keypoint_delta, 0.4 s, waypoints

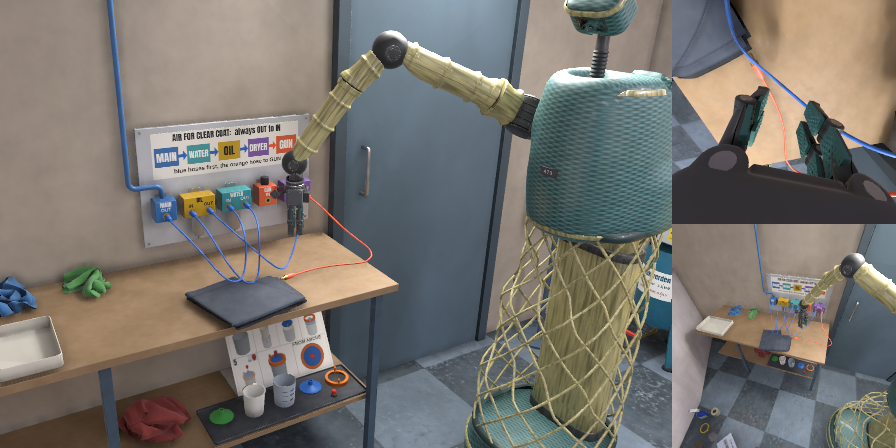R -118 803 2021, 2 100 1, 2 -1 100, 48. Base. Camera 1774, 1 36 93, 100 -3 0

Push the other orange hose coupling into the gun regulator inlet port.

R530555482527500507458501490 B500500500
